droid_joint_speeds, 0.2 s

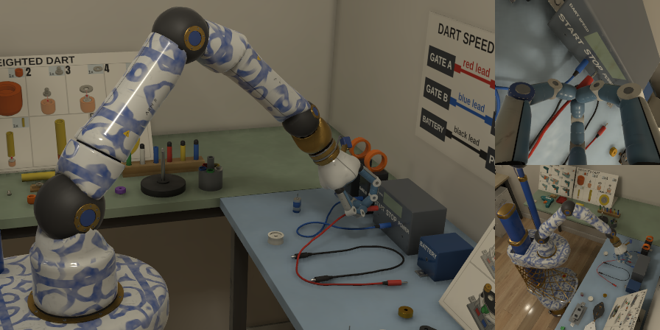R joints -18 36 -9 96 -39 20 125, 683 48 75, 57 -19 -80, 9 -95 29, 2, tips 0 -10 133, 5 3 130, -9 5 133. Torso joints 473. Base. Camera -169 -1089 722, 42 83 -37, 90 -44 3

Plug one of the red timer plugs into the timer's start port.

[-0.54, 0.38, -0.43, -0.15, -0.15, -0.21, 0.52, 1.00, 0.000, 0.006, 0.001, -0.006, -0.005, -0.004, 0.005, 0.000, -0.005, 0.001, 0.000, 0.000, 0.00]
